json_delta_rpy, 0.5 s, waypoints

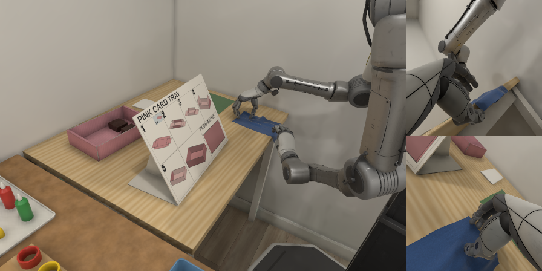R 591 -136 30, 0 0 -100, 78 62 0, 42, tips 14 21 134, 25 79 136, 6 80 135, -11 80 131. L 381 -118 12, 66 -57 -50, -38 32 -87, 50, tips 13 -17 134, 25 -84 136, 7 -84 136, -12 -85 131. Base. Camera -43 835 630, 57 -62 -54, -70 -71 7

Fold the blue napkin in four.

{"right": {"position": {"x": 0.9, "y": 3.2, "z": 0.5}, "rotation": {"roll": 0.0, "pitch": 0.0, "yaw": -1.7}, "thumb": {"thumb_x": 0.0, "thumb_y": 0.1, "thumb_z": 0.0}, "index": {"index_x": 0.0, "index_y": 0.1, "index_z": 0.0}, "middle": {"middle_x": 0.0, "middle_y": 0.1, "middle_z": 0.0}, "ring": {"ring_x": 0.1, "ring_y": 0.3, "ring_z": -0.1}}, "left": {"position": {"x": 0.2, "y": 0.0, "z": -0.2}, "thumb": {"thumb_x": -0.2, "thumb_y": 0.1, "thumb_z": 0.0}, "index": {"index_x": 0.0, "index_y": 0.2, "index_z": 0.0}, "middle": {"middle_x": 0.0, "middle_y": -0.4, "middle_z": 0.0}, "ring": {"ring_x": 0.0, "ring_y": -0.2, "ring_z": 0.0}}, "base": {"forward": -0.1, "left": 0.0, "turn_left": 0.0}}
